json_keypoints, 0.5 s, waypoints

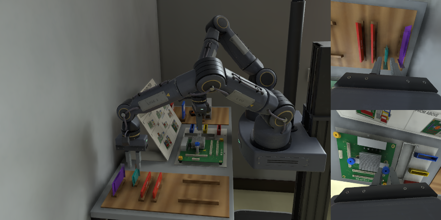R 359 -10 92, 0 0 -100, 26 -97 0, 21. L 578 345 83, 0 -1 -100, 100 -2 0, 24. Base. Camera 257 1326 679, 18 -92 -35, -98 -17 -5
{"right": {"points": [358.5, -10.9, 212.2, 353.6, 9.3, 92.3, 364.0, -29.9, 92.1]}, "left": {"points": [578.3, 345.6, 203.4, 600.2, 344.6, 83.4, 556.4, 345.2, 83.4]}, "base": [0.0, 0.0, 0.000]}

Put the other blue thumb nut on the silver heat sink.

{"right": {"points": [357.3, -11.1, 189.7, 353.4, 6.7, 69.8, 362.3, -27.5, 69.7]}, "left": {"points": [578.7, 344.3, 203.5, 600.2, 343.6, 83.4, 556.4, 344.5, 83.6]}, "base": [-0.2, -0.3, 0.000]}
